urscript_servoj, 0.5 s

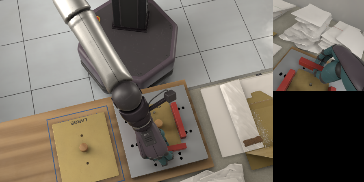R joints 20 76 65 66 123 -32 -161, 716 221 75, -13 33 -93, 93 37 0, 11, tips 16 37 123, 22 64 124, 4 63 123, -10 40 66, -22 39 60. Torso joints 612. Camera 977 164 1094, -39 -5 -92, -13 99 0
servoj([0.3471, 1.3272, 1.1291, 1.1478, 2.1531, -0.5654, -2.8146])
rq_move(226)
set_thumb([0.016, 0.037, 0.123])
set_index([0.022, 0.064, 0.124])
set_middle([0.004, 0.063, 0.123])
set_ring([-0.010, 0.040, 0.066])
set_little([-0.022, 0.039, 0.060])
set_torso([0.612])

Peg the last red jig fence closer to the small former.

servoj([0.3857, 1.3700, 1.1700, 1.1732, 2.1479, -0.5188, -2.8915])
rq_move(255)
set_thumb([0.018, 0.051, 0.118])
set_index([0.021, 0.058, 0.122])
set_middle([0.004, 0.057, 0.120])
set_little([-0.021, 0.039, 0.059])
